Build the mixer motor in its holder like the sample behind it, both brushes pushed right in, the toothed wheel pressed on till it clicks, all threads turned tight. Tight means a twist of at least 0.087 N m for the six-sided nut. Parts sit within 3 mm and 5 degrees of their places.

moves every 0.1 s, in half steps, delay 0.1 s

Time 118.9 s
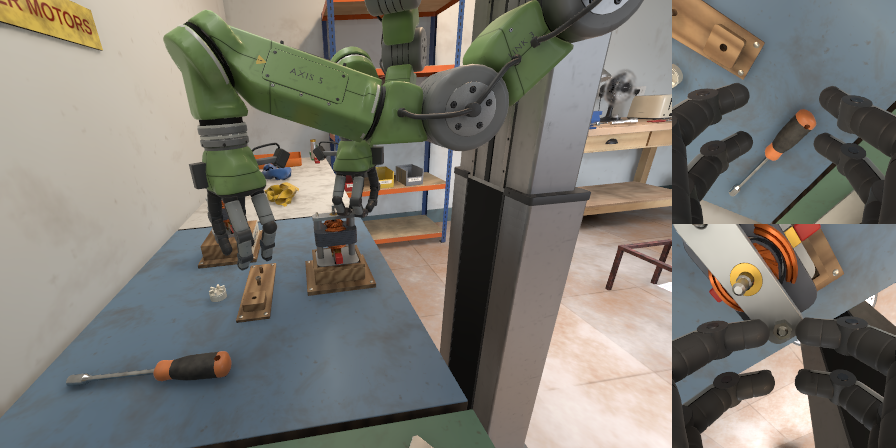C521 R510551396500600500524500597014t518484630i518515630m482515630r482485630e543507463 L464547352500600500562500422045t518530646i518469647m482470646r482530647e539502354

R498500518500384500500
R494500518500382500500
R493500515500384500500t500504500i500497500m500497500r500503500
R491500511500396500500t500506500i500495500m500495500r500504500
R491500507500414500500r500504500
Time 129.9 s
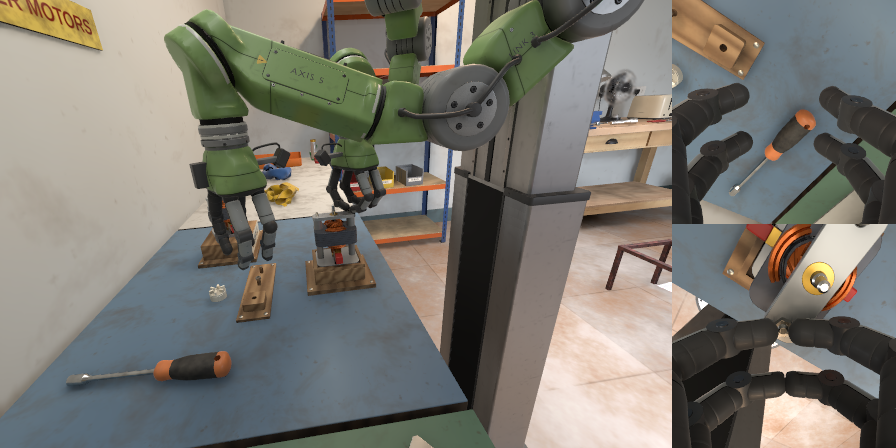C521 R509551399500600500451500587005t519489630i518511630m482507628r482494628e544504465 L464547352500600500562500422045t518530646i518469647m482470646r482530647e539502354

R504502482500618500500t500506497
R500502482500618498500t500505498i500494497m500497499r500503499
R496502484500616498500t500503499i500495498m500499500r500501500
R493502487500602500500i500496498r500500501
R493502491500584500500t500502499i500497499m500500499
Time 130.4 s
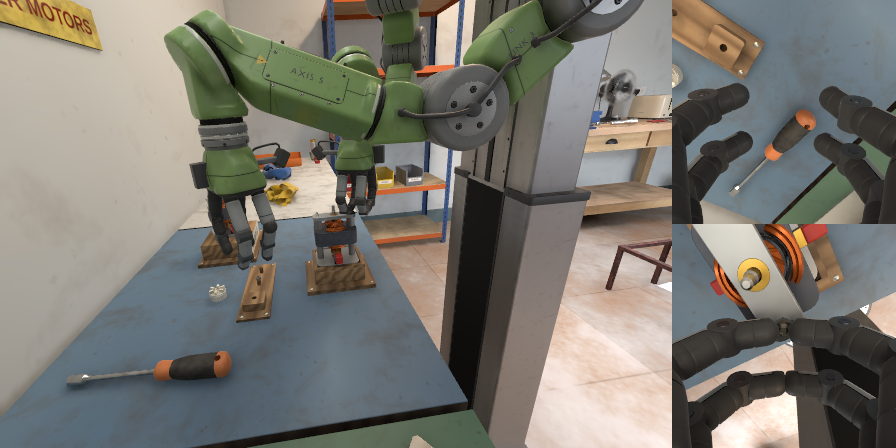C521 R509551394500600500554501584005t519490630i518511630m482507629r482494629e541510461 L464547352500600500562500422045t518530646i518469647m482470646r482530647e539502354

R494502495500556498500t500501500i500499500m500500499
R496502500500532498500t500499500i500501500r500500499
R500502500500514500500m500501500r500499499e500496500
R502502502500504500500t500498500i500502500m500502500r500498499
Rt500497500i500503500r500497500
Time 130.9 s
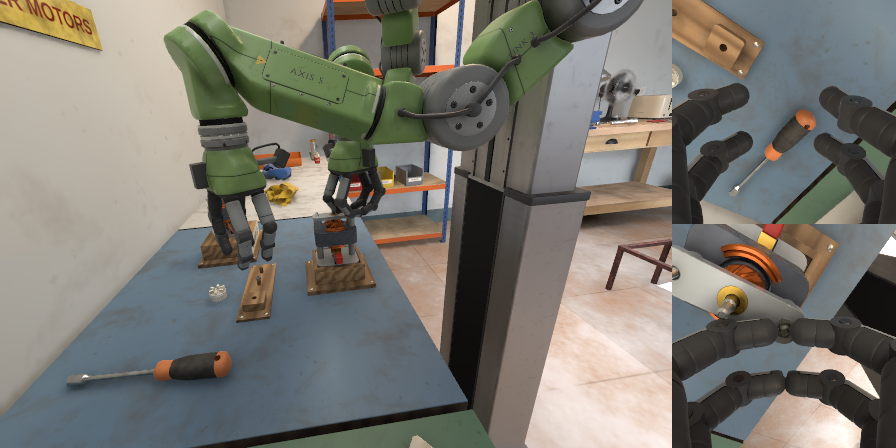C521 R508551393500600500581500559007t519489630i518512630m482508629r482493629e541510459 L464547352500600500562500422045t518530646i518469647m482470646r482530647e539502354

R502500500500500500500t500495500i500504500m500504500r500496500
Ri500502500
R500500500t500498500m500504501r500496501
R500492500m500504501r500496501 L503498494
R502480500t500501500m500503501 L504500482
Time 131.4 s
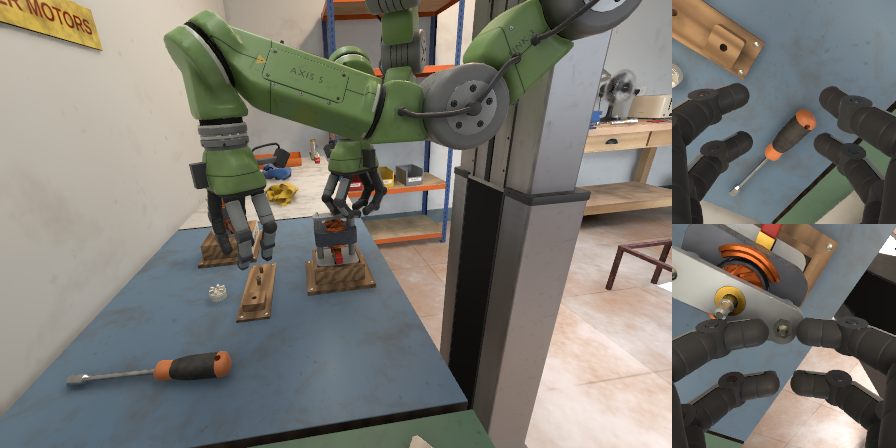C521 R508551393500600500581500559015t519484630i518515630m482512629r482488629e541510459 L464547352500600500562500422045t518530646i518469647m482470646r482530647e539502354

R494462501500498500500t500499500i500502500m500504501r500496501 L506500460
R480442498500494500500 L508498436
R456446496500478500500 L510498421
R428474493500452500500e483452468 L508500414e491514489
R410500492502436500500r500499500 L507500426
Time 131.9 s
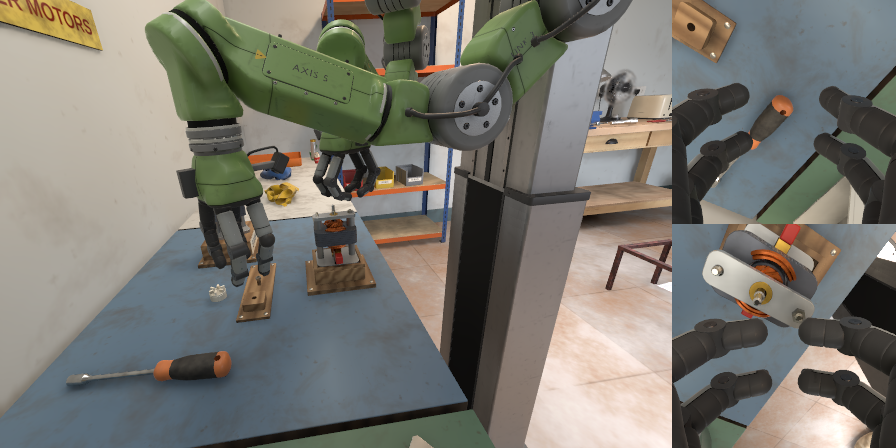C521 R501540392500600499573500568018t519483630i518517630m482517630r482484630e538501454 L466547337500600501562501422045t518530646i518469647m482470646r482530647e538504352

R404516491500436502500 L505498450
R404526493498438502500 L504500474
R406534493498436502500
R412542494500432502500
R420554494500430504500
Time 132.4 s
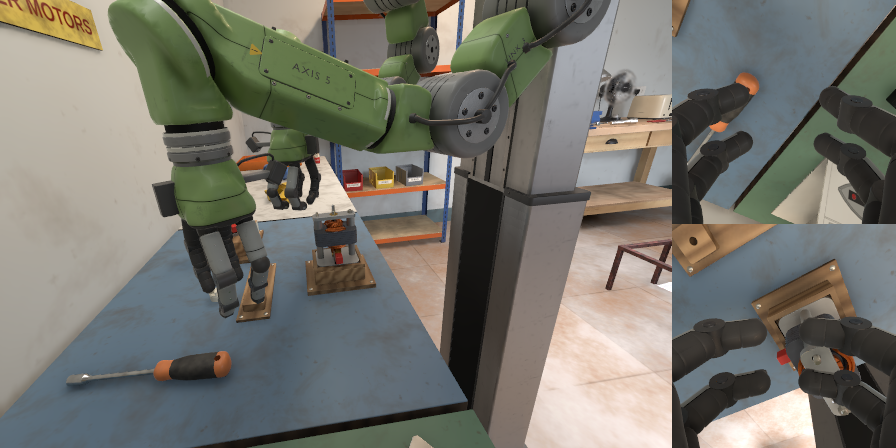C521 R475547390502600500521499598018t519483630i518517630m482517630r482483630e527499442 L466547327500600501562501422045t518530646i518469647m482470646r482530647e537504351

R434568496498444504500
R448582495498472502500
R464588497
R478590498
R492576499
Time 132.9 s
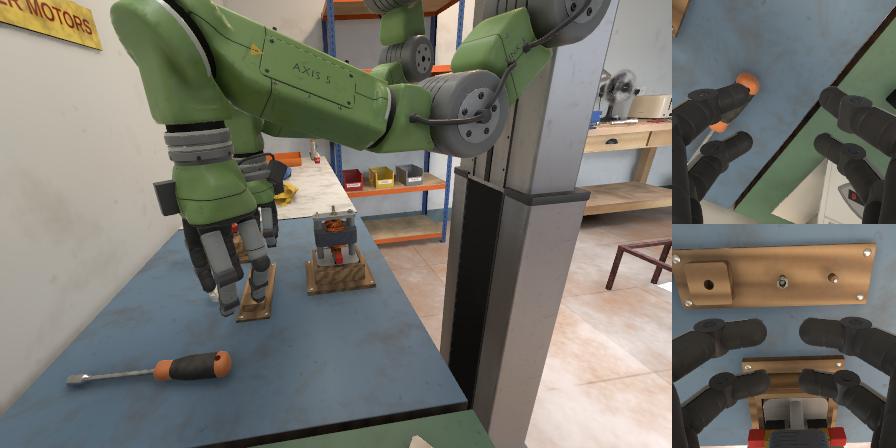C521 R460567389502600501489499599018t519483630i518517630m482517630r482483630e518504437 L466547327500600500562500422045t518530646i518469647m482470646r482530647e537504351

R500552500
R502528500
R502512500
hold
hold
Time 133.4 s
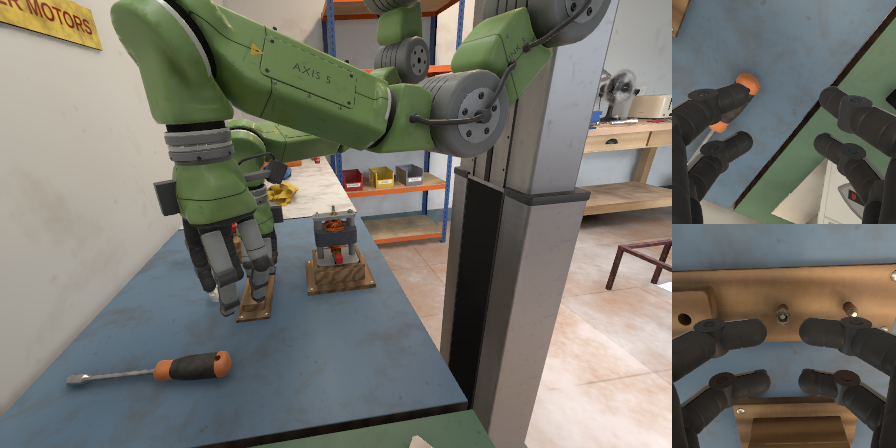C521 R459577389501600500490500599018t519483630i518517630m482517630r482483630e518506437 L466547327500600500562500422045t518530646i518469647m482470646r482530647e537504351

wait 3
L502498502
hold
hold
R502506502
R502516502500500502500
R502524502
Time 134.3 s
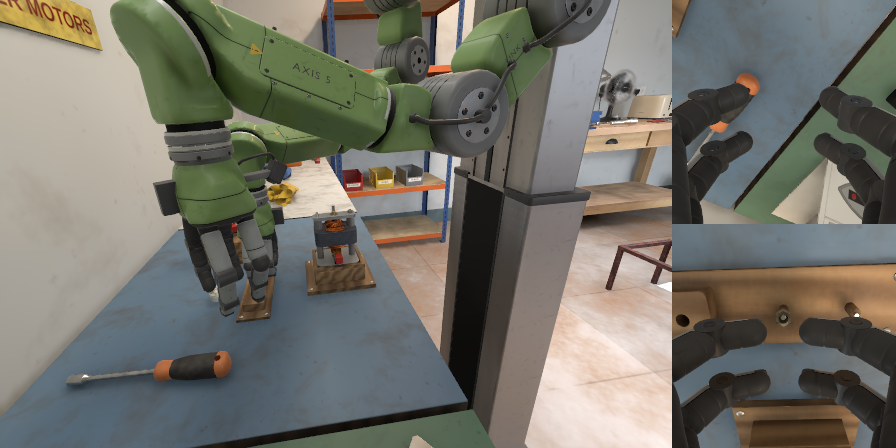C521 R459579389500600500490500599018t519483630i518517630m482517630r482483630e519506437 L466547327500600500562500422045t518530646i518469647m482470646r482530647e537504351

R502526502
R504520502
R502514502
hold
hold
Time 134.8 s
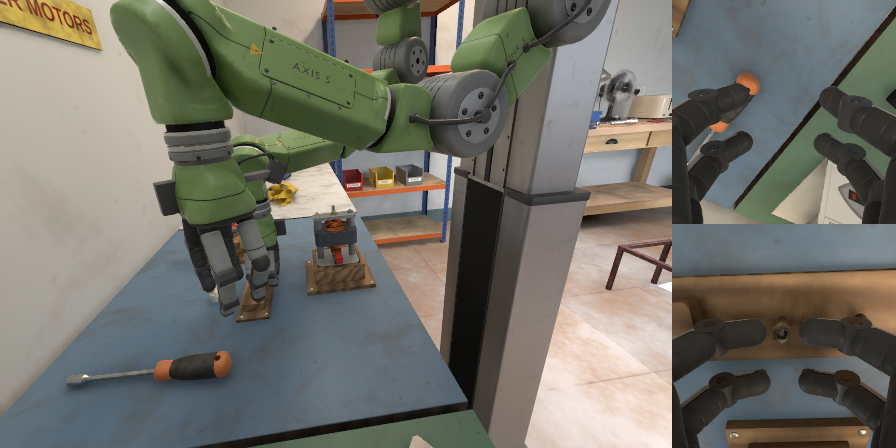C521 R459584389500600500490500599018t519483630i518517630m482517630r482483630e518508437 L466547327500600500562500422045t518530646i518469647m482470646r482530647e537504351

hold
R502500500t500505500i500495500m500495500r500505500
hold
Ri500495500m500495500r500505500
Rt500503500i500495500m500495500r500505500
Ri500495500m500495500r500505500
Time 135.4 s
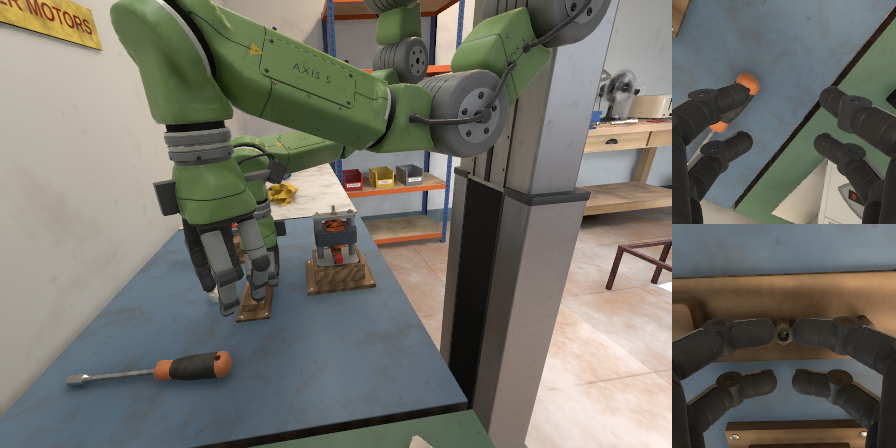C521 R459584389500600500490500599008t519488630i518512631m482511630r482488631e518508437 L466547327500600500562500422045t518530646i518469647m482470646r482530647e537504351

Rt500498500i500501500m500495500r500505500
Rm500495500r500505500
Rt500501500i500498499m500499500r500501500
Rt500504499i500494498m500497498r500503498
Rt500506498i500491496m500495496r500505496
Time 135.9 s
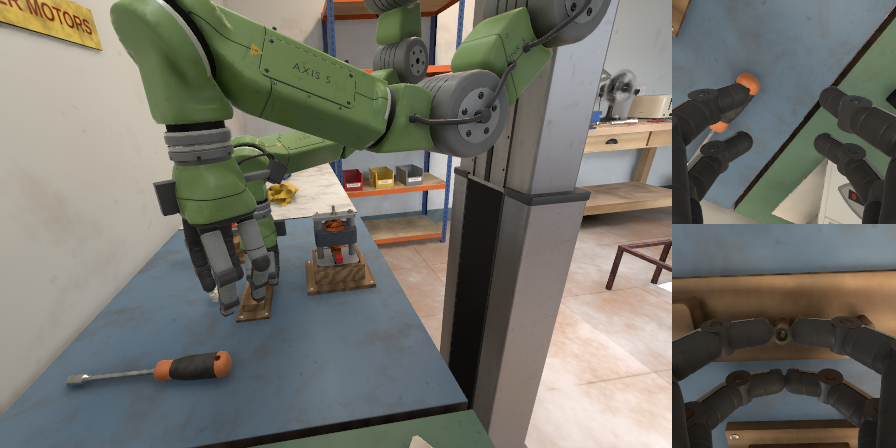C521 R459584389500600500490500599007t519488631i518511631m482507631r482493631e518508437 L466547327500600500562500422045t518530646i518469647m482470646r482530647e537504351

hold
Rm500495497r500505497
Ri500493497
hold
hold
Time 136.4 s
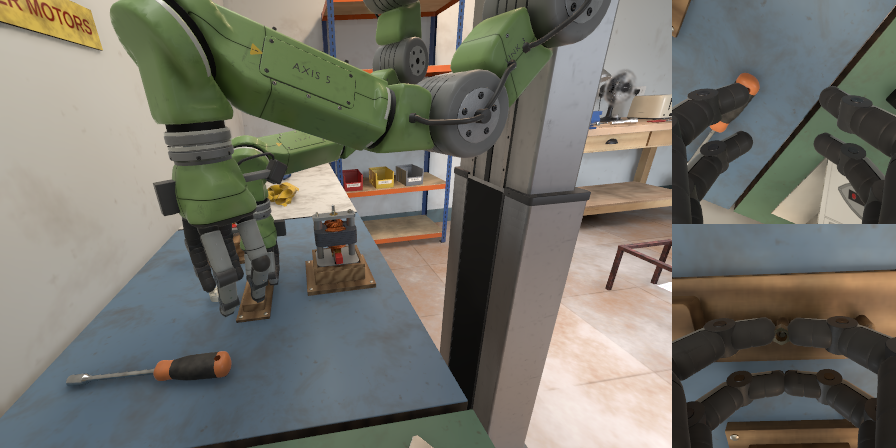C521 R459584389500600500490500599006t519488631i518510630m482506629r482494629e518508437 L466547327500600500562500422045t518530646i518469647m482470646r482530647e537504351

hold
hold
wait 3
R502488502
R502476502
R502458502
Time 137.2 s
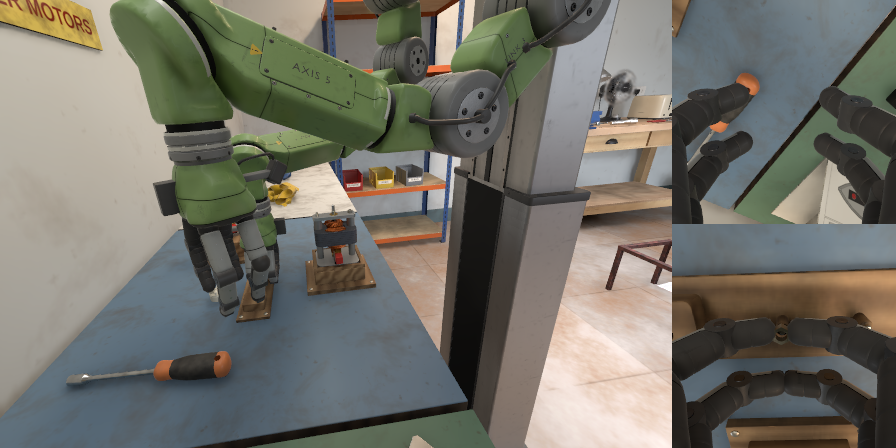C521 R459581389500600500490500599005t519488631i518510631m482506629r482494629e519507437 L466547327500600500562500422045t518530646i518469647m482470646r482530647e537504351

R502440500
R502418500
R506402501
R518404502500508500500
R528416501500524500500
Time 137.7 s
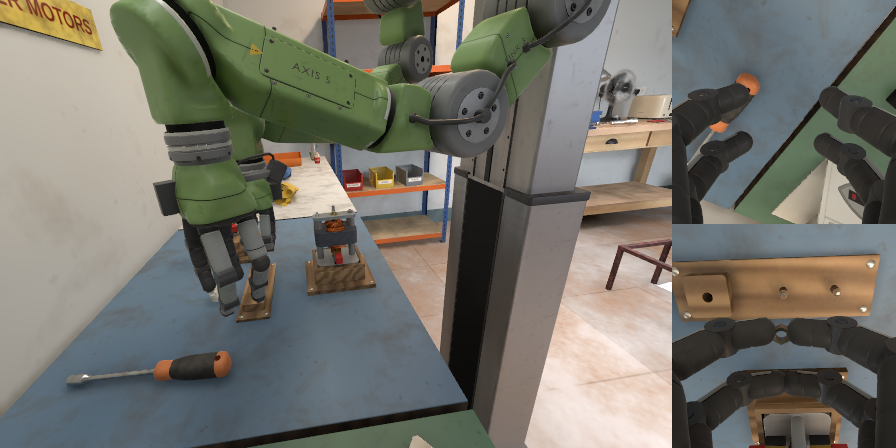C521 R461560389499600499492500600005t519488631i518510631m482506629r482494629e521502439 L466547327500600501562500422045t518530646i518469647m482470646r482530647e537504351

R532440501500552498500 L502498502
R530462503500576498500
R528476503502588498500
R530478501500592498500
R534480501500592498500
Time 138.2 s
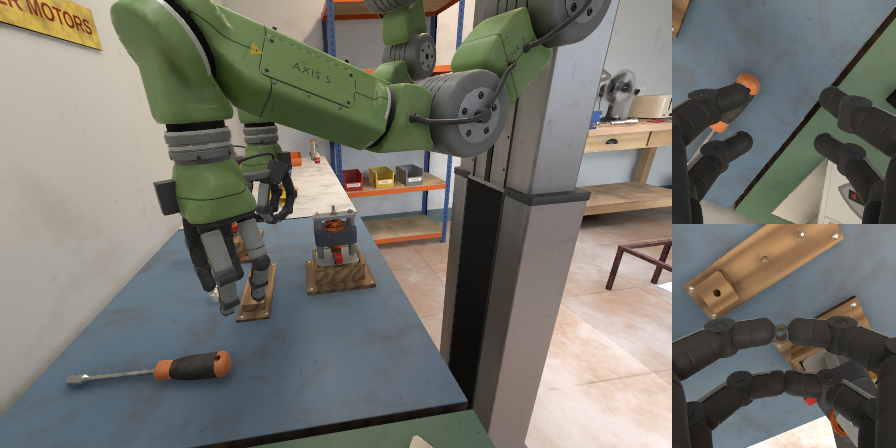C521 R468549389499600500556501583005t519488631i518510631m482506629r482494629e524502441 L466547327500600500562500422045t518530646i518469647m482470646r482530647e537504351

R540482502500590498500
R542484502500590500500
R542484502500590500500
R540484502500590498500
R538486502500590498500
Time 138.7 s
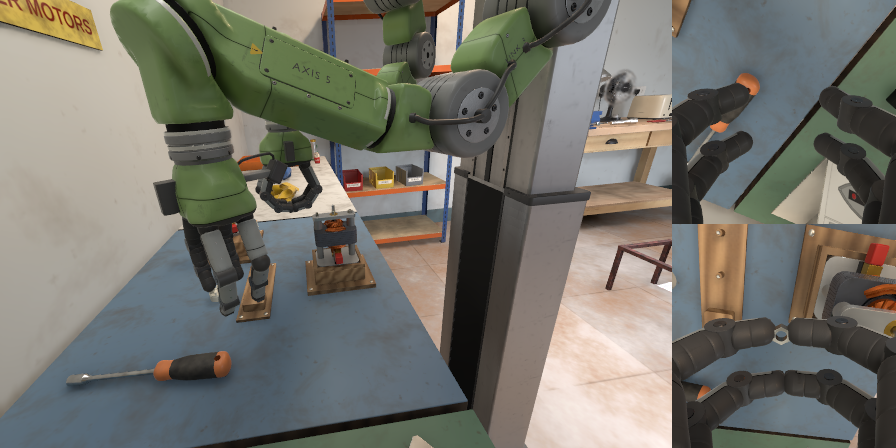C521 R479544389499600500599501512005t519488631i518510631m482506629r482494629e529504444 L466547327500600500562500422045t518530646i518469647m482470646r482530647e537504351

R534492501500588498500
R530500501500578498500
R522512500500548498500
R514522501
R506516503500502500500
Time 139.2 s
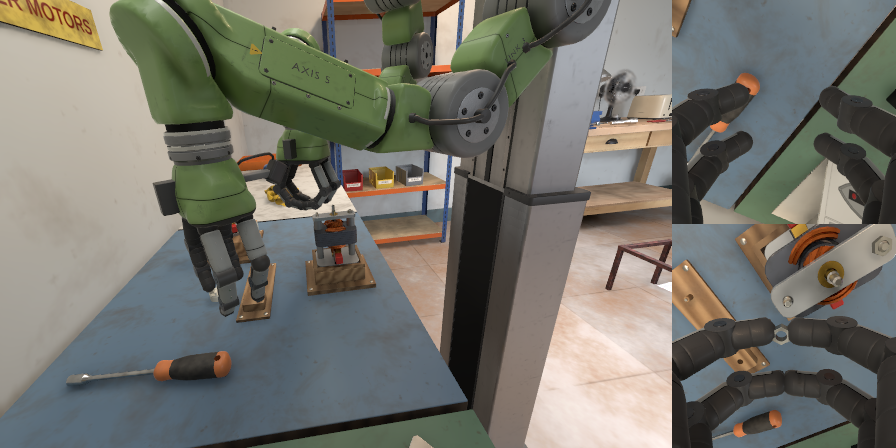C521 R485546389500600500591500459005t519488631i518510631m482506629r482494629e532508445 L466547327500600500562500422045t518530646i518469647m482470646r482530647e537504351

R504506502
hold
hold
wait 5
R507504507
R509510511
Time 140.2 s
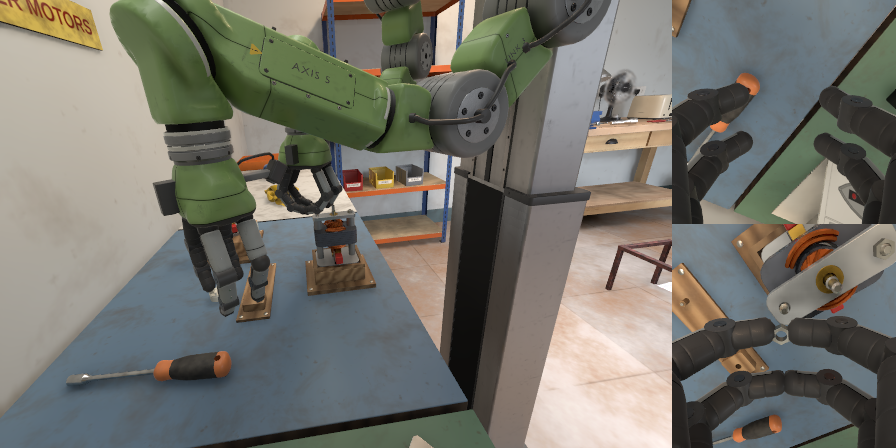C521 R486547390500600500591500459005t519488631i518510631m482506629r482494629e532509446 L466547327500600500562500422045t518530646i518469647m482470646r482530647e537504351

R507516509
R506516505e505502507
R504512502e504498504
R502510500e502502502
R500508500e500504500
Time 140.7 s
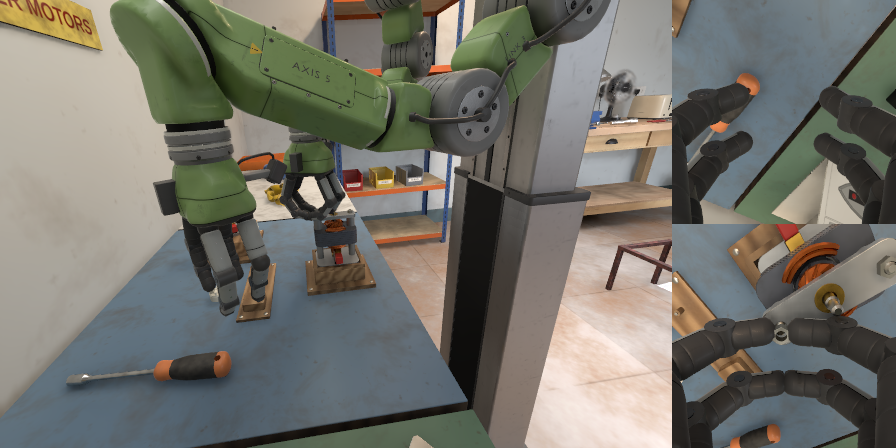C521 R487551391500600500591500459005t519488631i518510631m482506629r482494629e534510448 L466547327500600500562500422045t518530646i518469647m482470646r482530647e537504351

R502506500
hold
hold
hold
R495504508500548500500t499507496i500490495m500492495r500508495
R489506511500598500500t499510494i500486492m500488493r500512493
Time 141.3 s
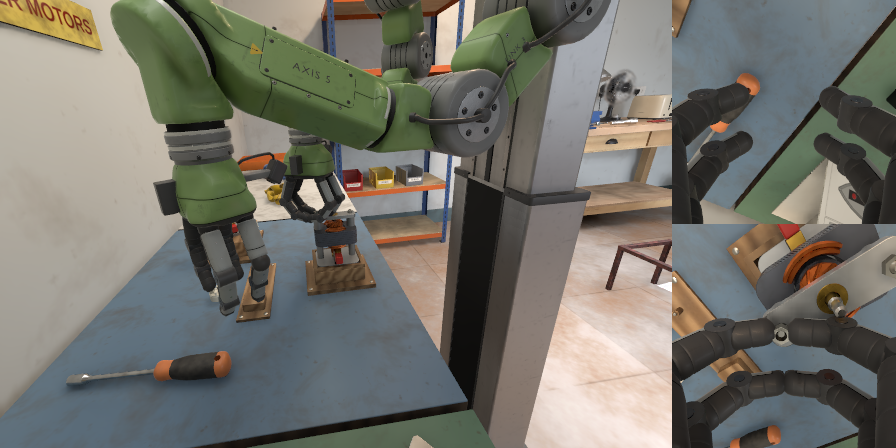C521 R486552391500600500585500447005t519489630i518510630m482506629r482494629e533511448 L466547328500600500562500422045t518530646i518469647m482470646r482530647e537504351

R489504515500618500500r500512492
R492504519500618500500
R494504520500618500500m500488492e505510509
R498504522502620500500e509502511
R504504522502620500500e513498513
